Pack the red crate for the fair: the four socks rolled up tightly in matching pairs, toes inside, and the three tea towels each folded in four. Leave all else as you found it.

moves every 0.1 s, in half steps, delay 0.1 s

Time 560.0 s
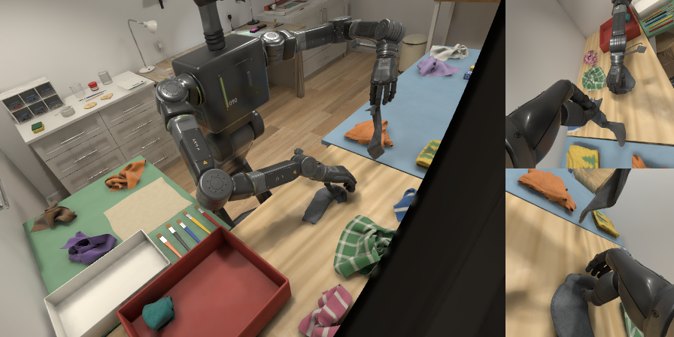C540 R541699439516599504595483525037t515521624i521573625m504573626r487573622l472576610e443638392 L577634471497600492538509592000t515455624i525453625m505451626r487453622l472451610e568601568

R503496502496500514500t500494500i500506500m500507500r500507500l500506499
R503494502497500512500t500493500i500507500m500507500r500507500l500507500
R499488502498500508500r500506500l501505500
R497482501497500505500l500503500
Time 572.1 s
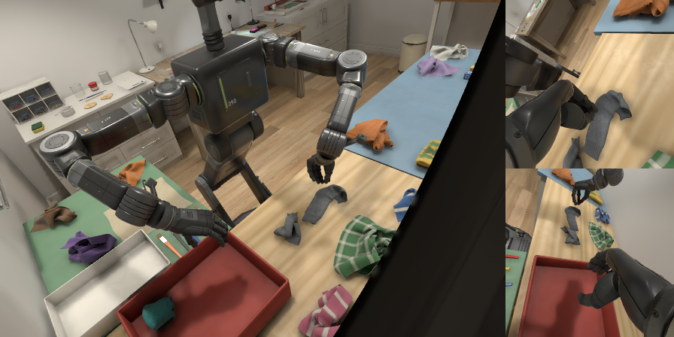C540 R437656364500600500596500526056t515511624i522583625m504583626r487583622l472585609e353596400 L529682434503598483522483404000t512457622i523452625m502448626r487450622l473447609e559607483

hold
hold
R508498510500498500500t500503500i499497500m500497500r500497500l500497500 L506494506500494500500i501496502
R516500516500494500500t500505500i499498500m500499500 L510486511500486500500t501504500i501493502m500498500r500496500l499496500
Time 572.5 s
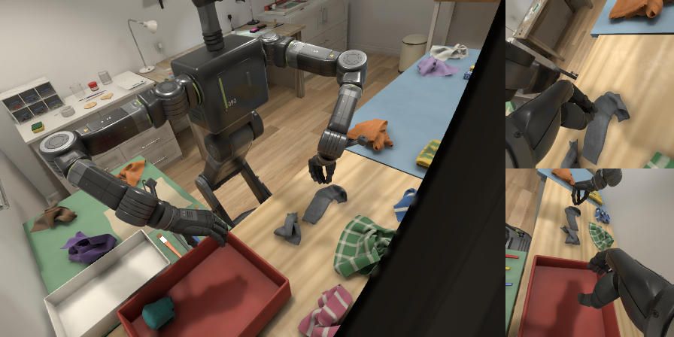C540 R437656364500600500596500526056t515511624i522583625m504583626r487583622l472584609e353596400 L530683435503599483519483403000t512457622i523452625m503448626r487450622l473447609e559608483

R524502526500490500500t500509499i500496500m500497499l500498500 L516480516501478503500t501511501i501487502m500491501r500490500l500494500
R531504530500488500500t500501500i500499500m500499500 L520476521501472503500t500516501i500485501m499489500r501492499l498488500
R537506536500486500500i500499500m500499500 L522472525503466502500t500513501i500484501m501489500r500489500l500490500e522484530
R538508537500484500500 L521470527503464502500t501507501i499493500r500493500
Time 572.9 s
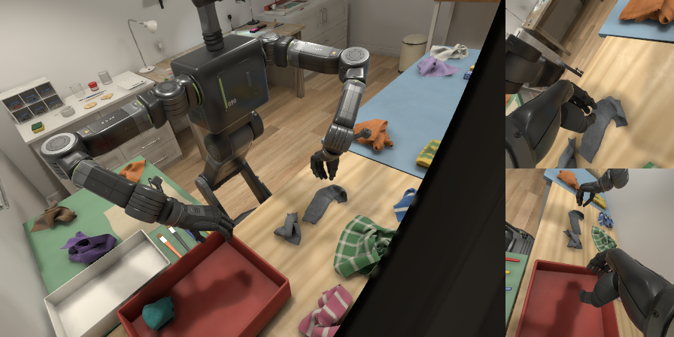C540 R441657369500600500595500532047t515518624i521579625m504580625r487580622l472582609e355597398 L533680437505599484534484407010t513466623i524441627m503441626r488442622l472441609e563607488

R536510538500484500500 L523472528503464502500t501502501i499499499l501496500
R537510536500484500500 L525472529502464504500t501500501
R537510536500484500500 L526472530502464504500i499501499
R537510536500484500500 L525474529503464502500t501499500i499501499
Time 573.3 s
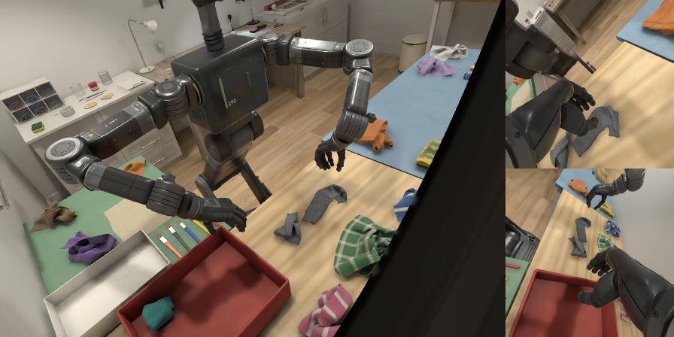C540 R449659376500600500590500543050t515515624i521579625m504580625r487580622l472582609e360598394 L538674443507599488557486419023t514473624i523434626m504435626r487435622l472433609e568604496

R535510535500484500500e528504477 L525476532503464502500t501499500
R535512535500484500500e531500476 L525476532502464501500
R535512535498484499500e531506479 L525478532502464501500t501499500
R533512534498482499500e531508479 L527480533503464502500t500503500i499496500m500497499r500496500l500496500
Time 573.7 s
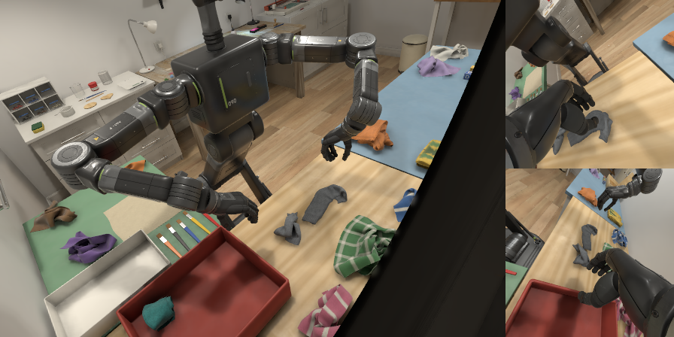C540 R457662383500600500584500554050t515515624i521579625m504580625r487580622l472582609e366600389 L543669449508599492577489437021t515472624i522435625m504435626r487435622l472433609e572602507

R532512533500482500500e533512480 L527482533502464504500t500508500i499491500m500491499r500491500l500491500
R533512531500482500500e536512479 L527482533501464503500t500509500i500491500r500491500l500491500
R531516530500482500500e537512480 L528482535501464503500i500494500
R531516530500482500500e537508480 L527484537501464503500
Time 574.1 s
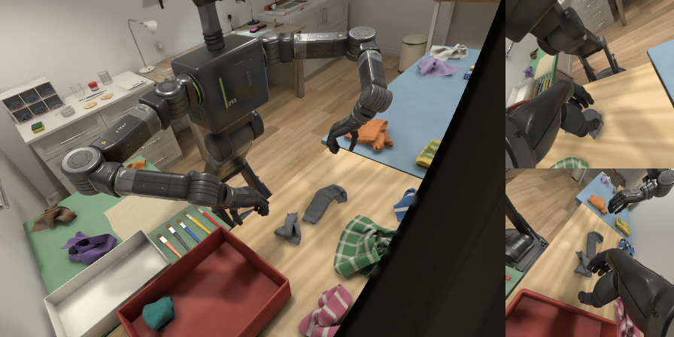C540 R464665390500600500577500564050t515515624i521579625m504580625r487580622l472582609e373602385 L549665456508600496591491460035t515478624i521428625m504428625r487428622l472426610e575600518

R531516530500482500500e539510482 L528482538500464504500
R531518530500482500500 L528484538498464503500
R529518529500482500500 L528484538499464502500
R529520529500482500500 L527484540501464503500e498488566
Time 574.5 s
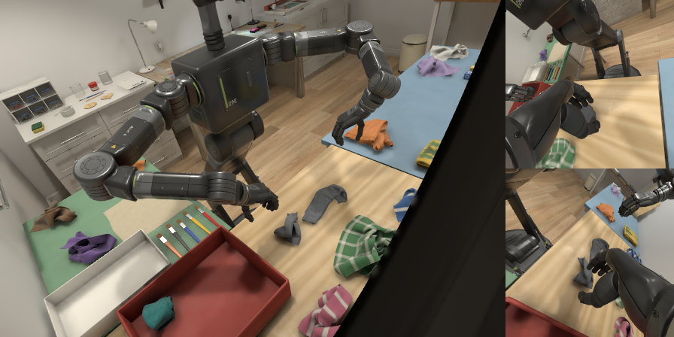C540 R471669396500600500567500574050t515515624i521579625m504580625r487580622l472582609e382604381 L555662463506600497599493485040t515481624i521426625m504426625r487426622l472424610e577599532

R528520526498482499500 L526484542500464504500
R528522526498482499500 L526486542500464504500
R529522525501482498500 L528486543501464503500
R528522524501482498500 L528486543501464503500
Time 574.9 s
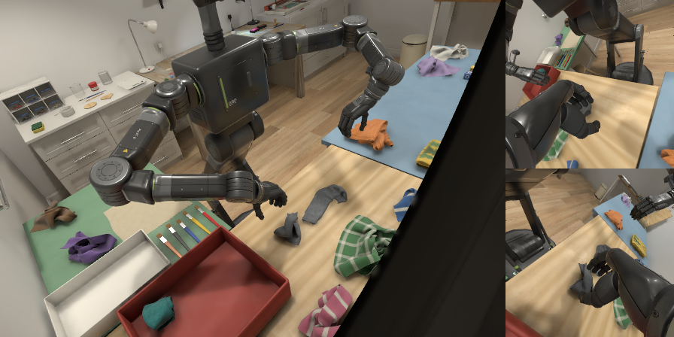C540 R477674401500600500557500582050t515515624i521579625m504580625r487580622l472582609e392608378 L561659472504600499599496512040t515481624i521426625m504426625r487426622l472424610e576598547

R524520522500482500500 L528488543499464502500
R521520520500484500500 L528490543499464502500
R515516514500488500500 L525492543501464503500
R510510511500492500500 L525492543501464503500
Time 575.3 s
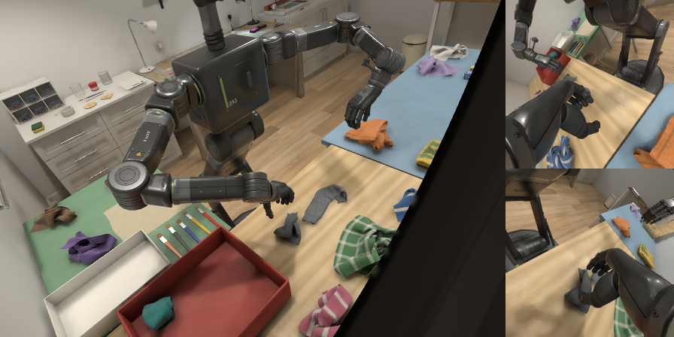C540 R483679406500600500545500589050t515515624i521579625m504580625r487580622l472582609e401612377 L567657481503600499592498538040t515481624i521426625m504426625r487426622l472424610e572598560

L525494543501464503500
R499500502 L526496542498466503500
L525496543496466502500
L523498544496464502500
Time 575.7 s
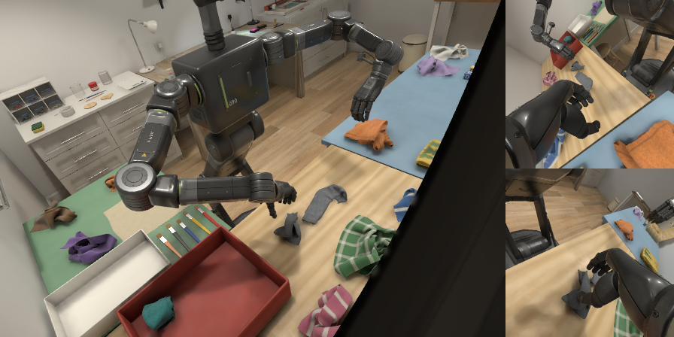C540 R484680407500600500542500591050t515515624i521579625m504580625r487580622l472582609e403613377 L573656490500600500579500561040t515481624i521426625m504426625r487426622l472424610e566598572

L523498544496464502500
L524498545495464504500
L524498545495464504500
L522498546496464502500
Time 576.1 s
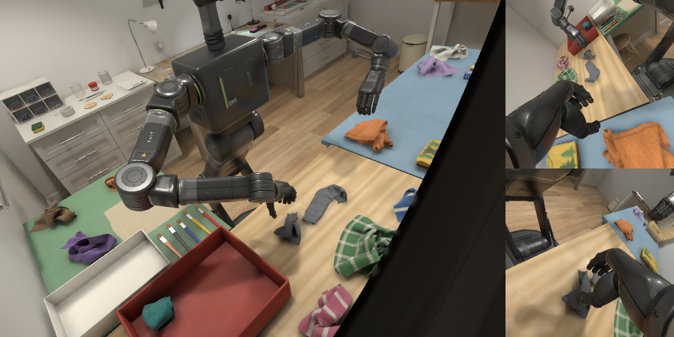C540 R484680407500600500542500591050t515515624i521579625m504580625r487580622l472582609e403613377 L578656499498600496560504580040t515481624i521426625m504426625r487426622l472424610e559597584

L519498542496468502500
L517498538496472502500
L515498530499478502500
L509498520499484502500
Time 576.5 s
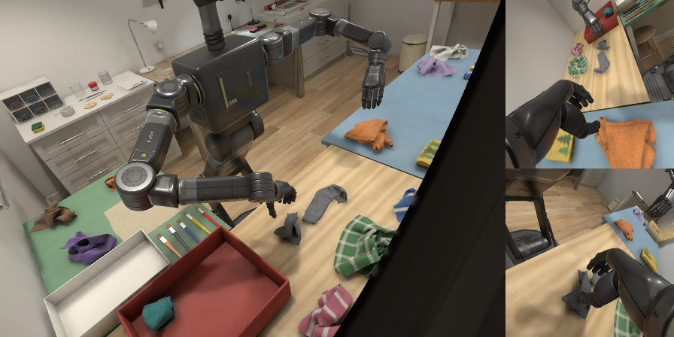C540 R484680407500600500542500591050t515515624i521579625m504580625r487580622l472582609e403613377 L583656508497600493539508592040t515481624i521426625m504426625r487426622l472424610e551597593

L505498510500490500500
hold
hold
hold
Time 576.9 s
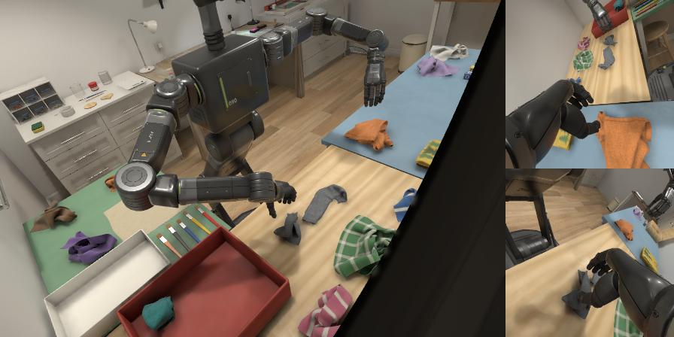C540 R484680407500600500542500591050t515515624i521579625m504580625r487580622l472582609e403613377 L585656512498600492531508595040t515481624i521426625m504426625r487426622l472424610e548596595

hold
L498498496
R499500497 L497498493
R498500496
R498500496 L498498496
hold
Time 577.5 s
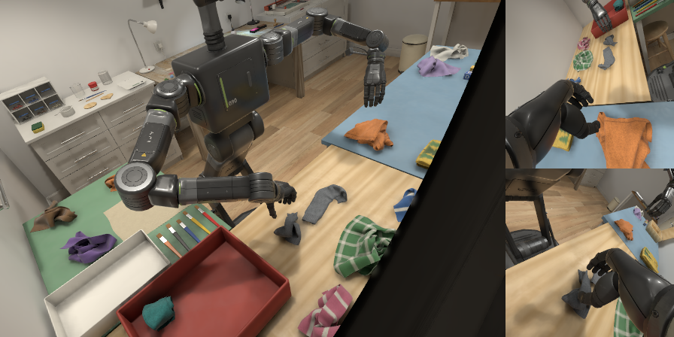C540 R484681407500600500542500591050t515515624i521579625m504580625r487580622l472582609e403613377 L584656511498600492532508595040t515481624i521426625m504426625r487426622l472424610e549596595

hold
R505504503497496501500
R513508506496492500500
R521512508493488500500
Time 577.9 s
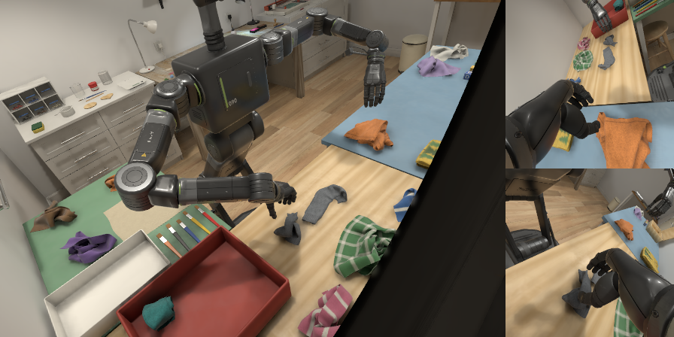C540 R485681407500600500541501591050t515515624i521579625m504580625r487580622l472582609e404613377 L584656511498600492532508595040t515481624i521426625m504426625r487426622l472424610e549596595

R523518509492486502500e546500497
R524522510491484504500
R523524509491482504500
R518526509489482503500
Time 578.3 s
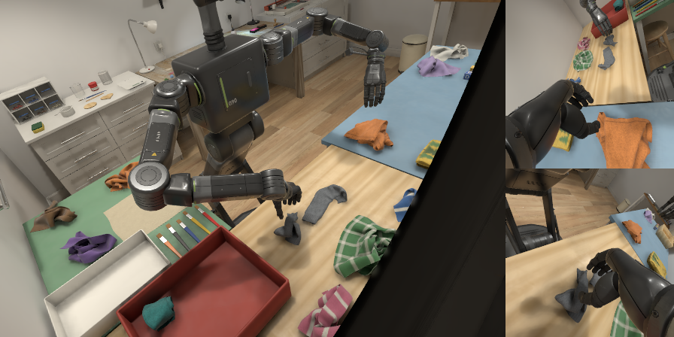C540 R490685409499600494532506595050t515515624i521579625m504580625r487580622l472582609e413614376 L584656511498600492532508595040t515481624i521426625m504426625r487426622l472424610e549596595

R514526508489482503500
R509528505489482503500
R502530504489486503500
R502528501490492501500
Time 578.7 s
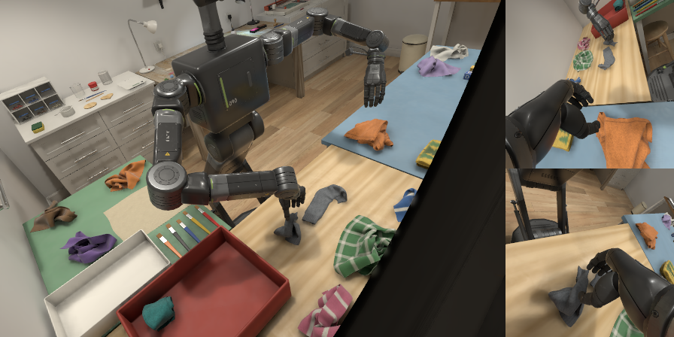C540 R493691411497599486519515597050t515515624i521579625m504580625r487580622l472582609e422616377 L584656511498600492532508595040t515481624i521426625m504426625r487426622l472424610e549596595

R499526502493498500500
R497520501495500501500
R497516501495500501500
R500516500
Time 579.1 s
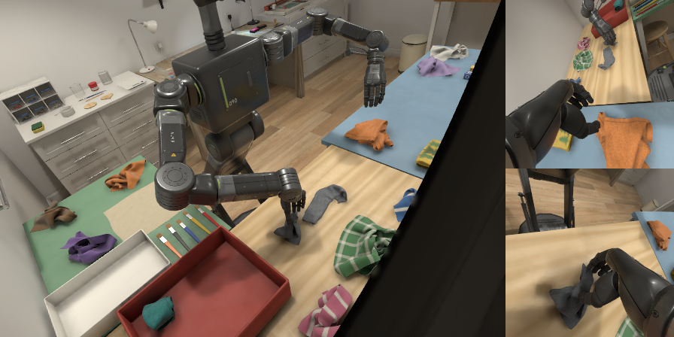C540 R493696411496598480515521597050t515515624i521579625m504580625r487580622l472582609e425618378 L584656511498600492532508595040t515481624i521426625m504426625r487426622l472424610e549596595

R498518499501500498500
R498520499
R498518499503500499500t500502500i500498500m500497500r500498500l500498500
R498510499t500506500i500497500m500498500r500494500l500494500
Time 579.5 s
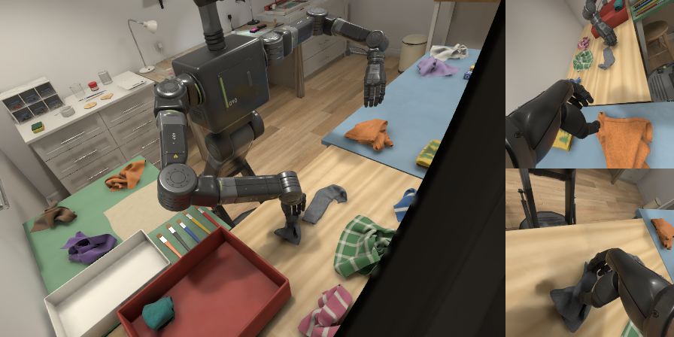C540 R493700411497598479515521596050t515515624i521579625m504580625r487580622l472582609e425620379 L584656511498600492532508595040t515481624i521426625m504426625r487426622l472424610e549596595

R498508496t501513499i500494500m500498500
R498508492t501519497i500491499m500496500r500495500l500495500
R496508491497500501500t501517497i500491499m500495500r500496500l500496500
R496506491t501513497i500492499m500494500r500495500l500495500
